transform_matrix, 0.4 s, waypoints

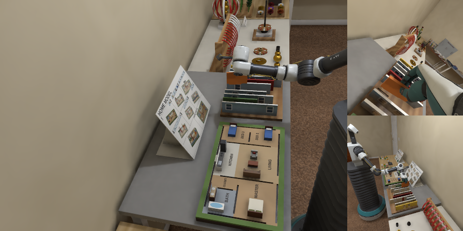R 421 -629 191, -1 -13 -99, -13 -98 13, 3, tips 15 39 124, 23 57 125, 7 57 125, -10 40 59, -21 40 53. Base. Camera 634 797 1078, 9 -78 -62, -99 -2 -12
matrix: 0.992 -0.127 -0.012 0.421 -0.128 -0.983 -0.132 -0.629 0.005 0.133 -0.991 0.191; gripper: 0.003; thumb: 0.015 0.039 0.124; index: 0.023 0.057 0.125; middle: 0.007 0.057 0.125; ring: -0.010 0.040 0.059; little: -0.021 0.040 0.053
base: 0.000 0.000 0.000

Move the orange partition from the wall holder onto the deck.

matrix: 0.945 0.325 0.043 0.414 0.327 -0.936 -0.127 -0.526 -0.001 0.134 -0.991 0.197; gripper: 0.000; thumb: 0.018 0.061 0.115; index: 0.021 0.047 0.121; middle: 0.006 0.048 0.120
